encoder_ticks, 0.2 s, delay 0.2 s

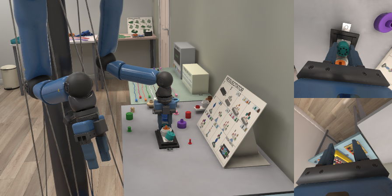R joints 15 -12 122 0 -89 -26, 415 -305 179, 34 -9 -94, -17 97 -15, 52. L joints 5 -20 107 0 -86 -55, 301 235 47, 0 0 -100, 77 64 0, 34. Torso joints 816. Base. Camera 963 -831 623, -55 77 -33, 82 57 -3
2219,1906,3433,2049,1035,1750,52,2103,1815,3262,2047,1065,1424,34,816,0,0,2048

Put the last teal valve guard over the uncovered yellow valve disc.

2212,1912,3428,2045,1033,1756,52,2108,1829,3202,2048,1110,1419,0,816,0,0,2048
